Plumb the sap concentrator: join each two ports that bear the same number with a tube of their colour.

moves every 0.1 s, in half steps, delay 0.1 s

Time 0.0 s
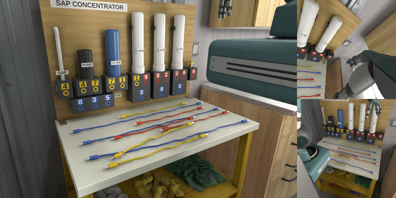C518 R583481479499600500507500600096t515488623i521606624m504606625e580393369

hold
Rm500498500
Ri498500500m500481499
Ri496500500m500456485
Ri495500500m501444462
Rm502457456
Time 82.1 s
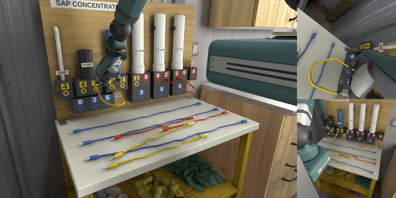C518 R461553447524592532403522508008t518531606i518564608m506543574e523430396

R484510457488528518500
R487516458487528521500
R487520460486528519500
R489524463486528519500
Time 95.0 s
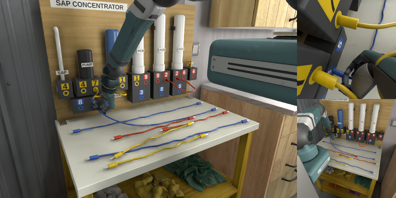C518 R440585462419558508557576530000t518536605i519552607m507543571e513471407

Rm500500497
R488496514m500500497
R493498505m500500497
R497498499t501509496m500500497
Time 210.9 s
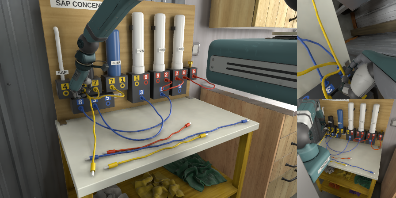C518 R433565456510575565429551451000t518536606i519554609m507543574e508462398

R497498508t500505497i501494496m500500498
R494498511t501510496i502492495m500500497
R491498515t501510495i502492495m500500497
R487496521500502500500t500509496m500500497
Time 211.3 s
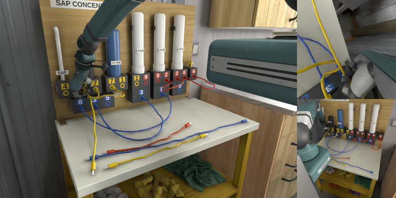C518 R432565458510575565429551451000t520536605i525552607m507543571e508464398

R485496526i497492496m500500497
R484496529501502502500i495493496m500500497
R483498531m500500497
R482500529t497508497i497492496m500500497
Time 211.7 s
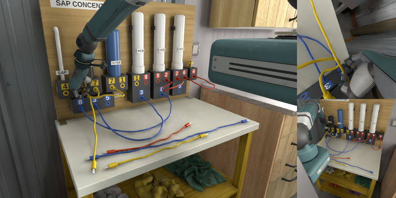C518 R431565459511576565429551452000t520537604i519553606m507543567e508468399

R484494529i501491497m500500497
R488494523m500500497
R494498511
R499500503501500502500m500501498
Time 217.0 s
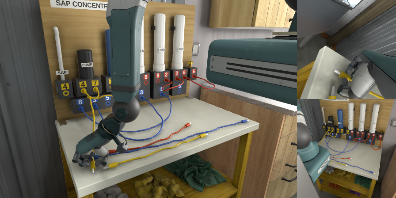C518 R456601381499597522400500494008t518531606i518563608m507543574e497462372

hold
R500500500
hold
hold
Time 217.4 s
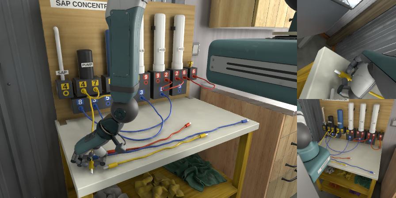C518 R456601381499597522400500494008t518531606i518563608m507543574e497462372

R500502500
hold
R500502500
hold
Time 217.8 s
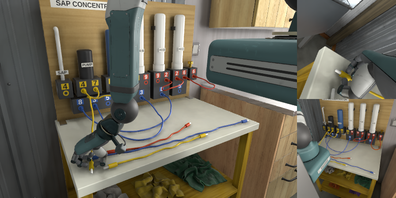C518 R456602381499597522400500494008t518531606i518563608m507543574e497462372

hold
hold
hold
Rt500505500i500495500
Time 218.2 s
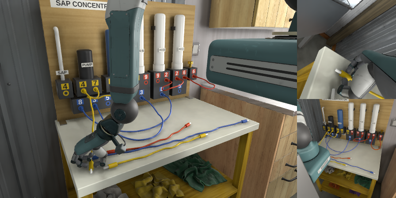C518 R456602381499597522400500494008t518531606i518563608m507543574e497462372

hold
Ri501495500
Rt500498499i500499499
R501500502495506498500t500500498i500497498m500500499
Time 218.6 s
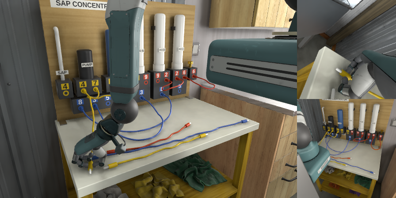C518 R456602381499598522400500495004t517533607i518560608m507543574e497462372

R501500502490514496500t501503497i501496497m500500497
R501500502483520496500t501505498i501495498
R501500502481526497500m500500497
R502502504480528498500t500505498i501495498m500500497
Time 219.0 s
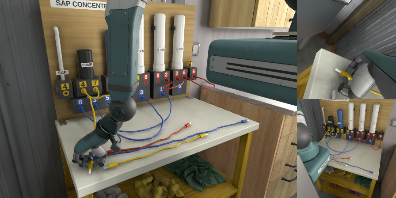C518 R456602381504599511400503508002t518534605i519558607m507543571e498461373

R503502503481528501500t500505498m500500497
R503502503482530503500i501495498m500500497
R503500501480530504500m500500497
R501500502481530506500
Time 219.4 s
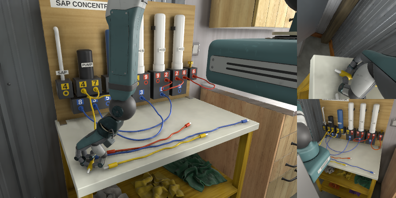C518 R456602381502600494405504532002t517534605i519558608m507544567e498462374

R503502503483528507500m500500497
R503502503484528509500
R503502501482528510500
R501502502482528510500m500501498
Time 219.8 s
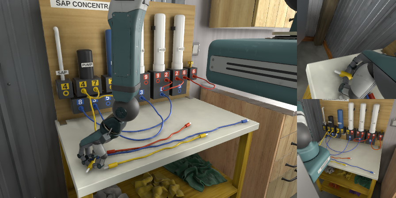C518 R456602380493598482414504551002t517534605i519559608m507544564e498463375

R502502504483528511500
R503502503482528514500
R505502502482528514500
R503502501483526516500
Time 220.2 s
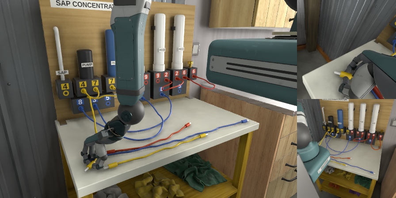C518 R456602381479594472426504567002t517534605i519559608m507545563e498465376

R503502501483526516500
R503504501484524518500
R503504501484524520500
R503502501483522522500
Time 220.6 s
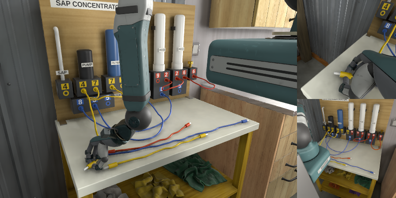C518 R456603381463587467437503578002t517534605i519559608m507545563e498469377

R502502499483522522500
R502504499487518521500
R502504499489512515500
R502504499493508509500
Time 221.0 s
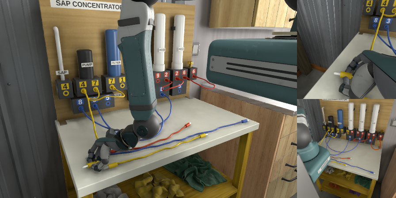C518 R455602380446576464448504585002t516534605i519559608m507545563e497475377

hold
hold
Rt502507497i501492496
R502500499t503512494i502487493m500500501
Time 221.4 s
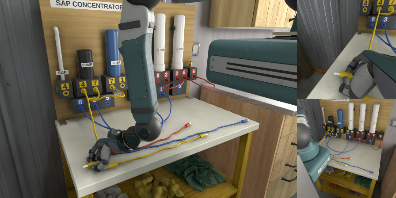C518 R455602380445575464448503586002t516535605i519559608m507545563e497476377

R501486502t503516492i503484491
R501468502496504500500i503484490
R500452504488510498500m500500499
R498438505482516499500t504516491
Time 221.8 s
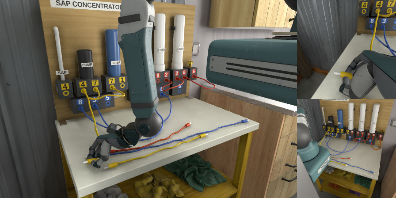C518 R455594381444574462453509588001t516535606i519557607m507545563e498469377

R496428506476520499500
R496422506473524498500
R495420509472524496500
R493420514473526498500
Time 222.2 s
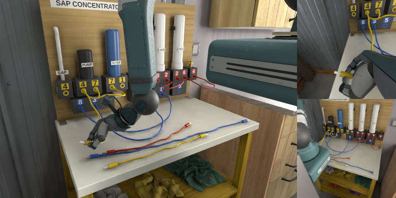C518 R454580382439568459466525591001t517535605i519557607m507545563e501451377

R487426521473526498500
R482432529475528498500
R475442539477528497500
R471454545478528499500
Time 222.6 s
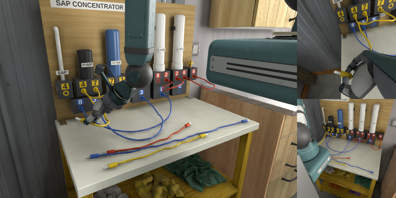C518 R449563389430560461488544589001t517535605i519557607m507545563e508436377

R467466551480530498500
R465476556480530498500
R464482559480530498500
R466488562480530500500
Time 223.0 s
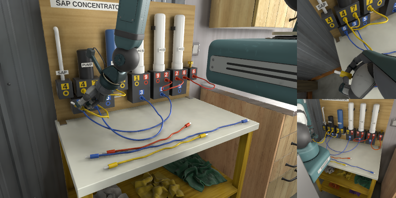C518 R441558401423555468508558581001t517535605i519557607m507545563e511433380

R466494562480530500500
R464498563480530500500
R462500564480532498500
R462500564480532500500
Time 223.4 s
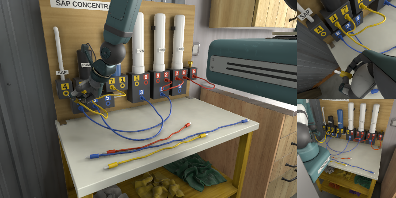C518 R432558415417552479526569567001t517535605i519557607m507545563e511436384

R464502563482530499500
R464504563482530499500
R464506563482532499500
R463508566482532499500
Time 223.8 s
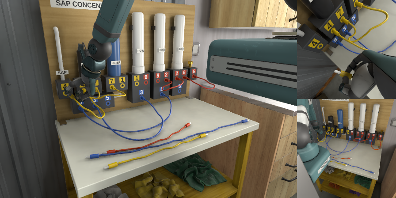C518 R425559426414551490539576552001t517535605i519557607m507545563e509443388

R462514564482532499500
R465520561482532499500
R472524551487528499500
R480524539489522500500
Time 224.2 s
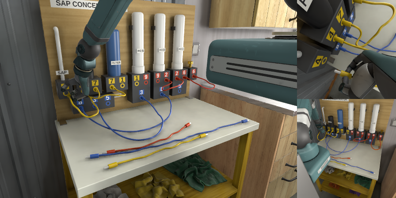C518 R417563440414551504550581530001t517535605i519557607m507545563e507456393

R488520527492516501500
R492514517496510500500
R495506509
R499502503500502500500
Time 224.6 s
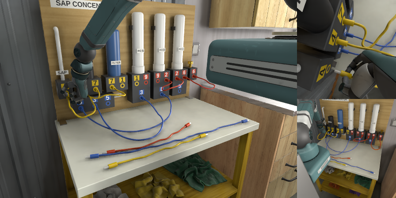C518 R415566444415552508552582524001t517535605i519557607m507545563e506463394

hold
hold
hold
hold
R497500503
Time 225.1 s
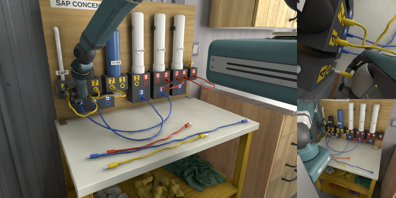C518 R415566444415552509552582523001t517535605i519557607m507545563e506463394

R492502508
R491502510
R491502510
R493500509
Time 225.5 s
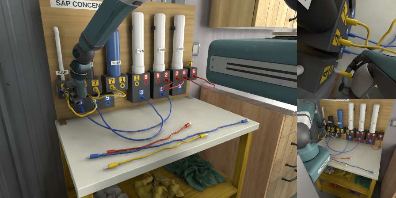C518 R413566446415552509552582523001t517535605i519557607m507545563e506466395

R496500510500502500500
R495498513
R495496513t501516492i503484491
R498494510
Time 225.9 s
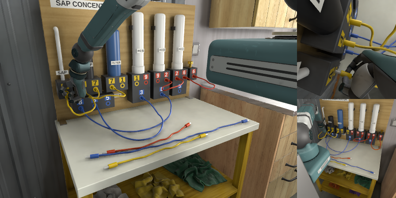C518 R412566448415552509553582523001t516535605i519558607m507545563e506468395

R499490509501502502500
R499488509
R499488507
R497492508
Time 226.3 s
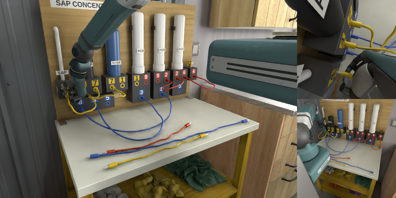C518 R413565448415552510553582522000t516536606i519558608m507545563e506468395

R493496509
R491496508
R490496507
R492496508
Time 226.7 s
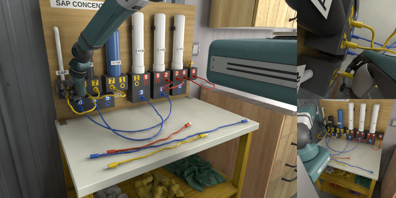C518 R412566449415552510552582522000t514536605i519558608m507545563e506469396

hold
R496494506
R496496506t505514493i503483489
R496496506
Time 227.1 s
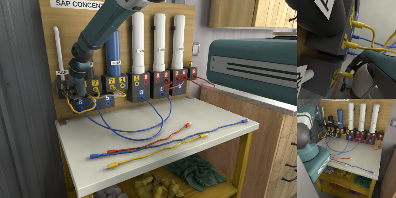C518 R412565449415552510552582522000t514536605i519558608m507545563e506469396

hold
hold
hold
hold
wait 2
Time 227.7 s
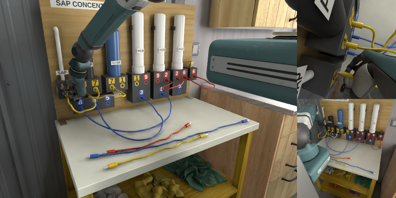C518 R412565449415552510552582522000t514536605i519558608m507545563e506469396

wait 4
R497496503t506514493i503484490
R501496502
R500494504
R499496507500500500500
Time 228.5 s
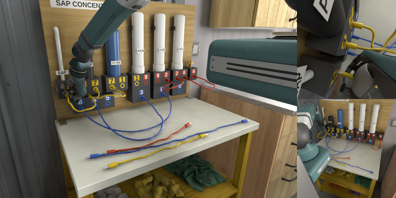C518 R412565449415552510552582523000t515536605i518558607m507545563e506468396

R496498510
R495502509
R493500505
R493496505
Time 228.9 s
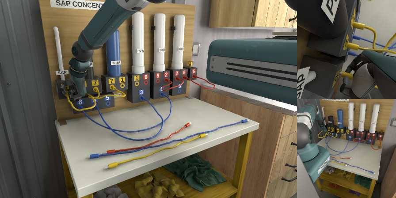C518 R412565450415552510553582522001t515536605i518557607m507545563e506470396

R494496507
R495496509
hold
hold
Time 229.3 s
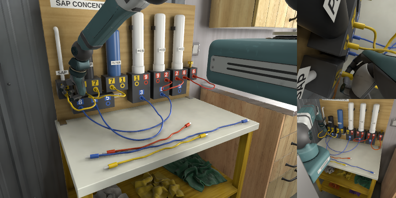C518 R411565450415552510553582522001t515536605i518557607m507545563e506470396

R500498504t503508497i502491496
R504498498t501500500i500499500
R508498488t500498500i500502500
R514500477500498500500t500497499i499503499
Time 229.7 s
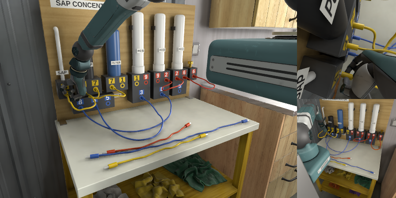C518 R412565450415551510552582522003t515534606i518559609m507545563e506468396

R520500465
R520498465500498500500t500498500
R513498479500498500500t501500500i500502500m500499502
Rt502500501m500499506
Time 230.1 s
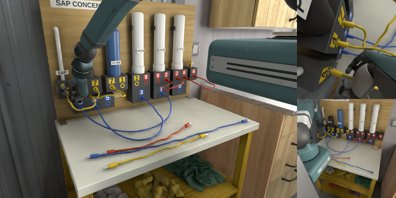C518 R416565444415551509552582523006t515532605i518561607m507544564e506461394

R499502498m500498507
Rt502499501m500499507
Rm500500506
hold
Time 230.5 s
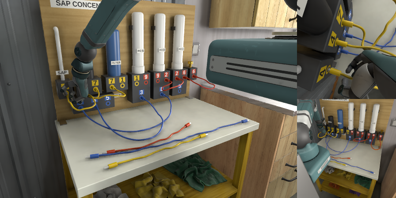C518 R416565443415551509552582523007t517531606i518562607m507543571e506461394

Rt500505500i500495500m500501503
R501500502t500505500
R499500503
R499500503i500495500
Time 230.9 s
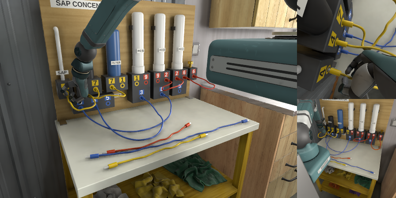C518 R416565444415551509552582523001t517535606i518558608m507544574e506461394

R499500503t500501500i500495500
R497500503t500498500
R496500506t501496500i501495500
R495498509i501495499
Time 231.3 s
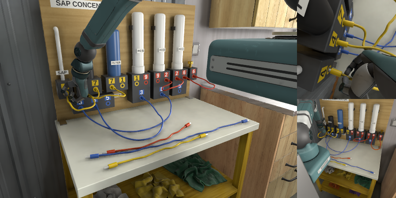C518 R415565445415551509552582523000t518534606i519553608m507544574e506462394

R494498511i501495499
R493496514500502500500t500499500i501495499
R489496520t500504498i500497498m500500499
R485494526t501508497i501494496m500500497
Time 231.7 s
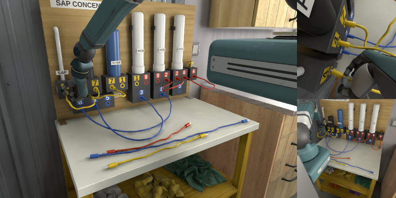C518 R415565445415552509553582523000t518533606i520551607m507544574e506464395

R480492530501502502500t501511495i502491494
R482492534m500500497
R482494529i502490495m500500497
R481492527501502502500m500500497
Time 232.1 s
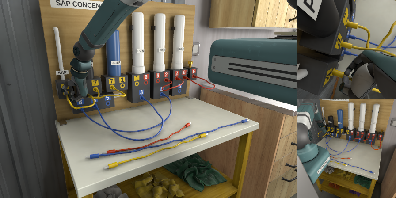C518 R414565447415552510553582523000t517536605i519552607m507544570e506466395

R485494521m500500497
R491498510501500502500m500500497
R496498502501498502500
R500498496m500500497
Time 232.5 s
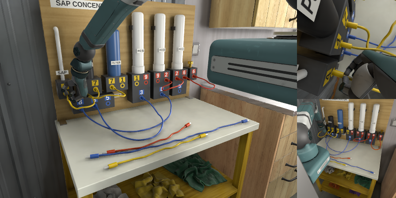C518 R415565447415551510552582523000t517535606i519551607m507544567e506464395

R500498494t501509496m500500497
R498498494i502490494
R498498494499498498500t501510495m500501498
R498500494t501508496i502491495
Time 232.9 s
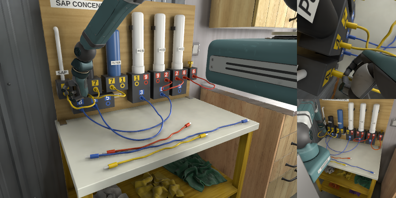C518 R415565446415552509552582523000t518535606i519551608m507545564e506463395

Rt501505498i501494497m500501499
Rt501506497i502493496
Rt501508496i502492495
R501498497t501507497i500493496m500500501
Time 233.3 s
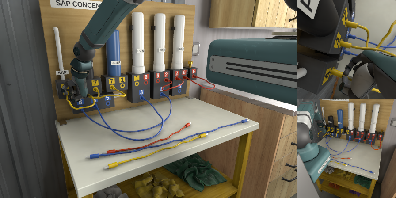C518 R414565446415552509552582523000t518536606i521551608m507545563e506464395

Rt499502499i497499498m500499505
R506496500t500497500i498509500m499500507
R513492501500502500500t500495501i498512500m499498508
R523486497503500501500t500495501i498512500m500499507
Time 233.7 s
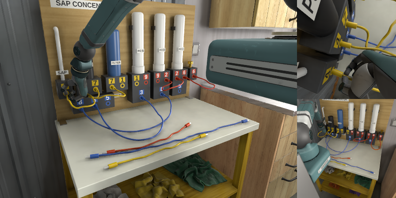C518 R415564446415552509553582523003t518533606i519558608m506544570e506462395

R534476492504496500500t500497500i499506500
R540470481508486499500m500500502
R541466468513476499500i500499500m500500501
R541468459517470499500
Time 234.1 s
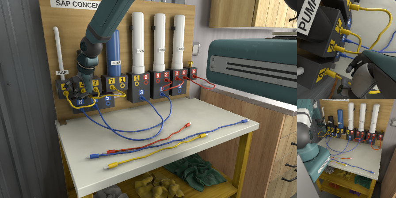C518 R424557440414551502548580536008t518531606i518564608m506543574e510449393

R547478456519468499500
R551486457519468499500
R554492458519468499500
R555498460521470498500
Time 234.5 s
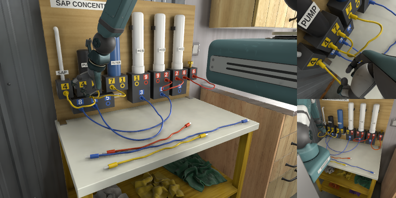C518 R435555431415552490538573557008t518531606i518563608m507543574e514437391

R556502459521470498500
R557504461521470498500
R557504461523470497500
R557506461523470497500
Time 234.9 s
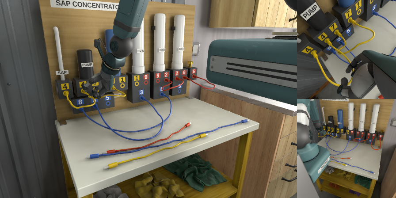C518 R448556422420556480524561576008t518531606i518563608m507543574e517431389

R557512461523470497500
R555516461523472497500
R552522463523472497500
R551530466524472496500
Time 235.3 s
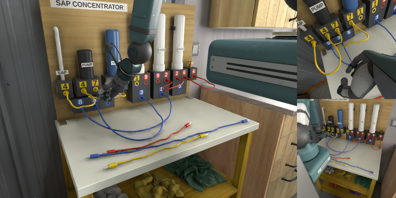C518 R459559415426562475510548587008t518531606i518563608m507543574e518430389

R547538467524472496500
R542546471524474494500
R535554474524474494500
R530558479526474495500
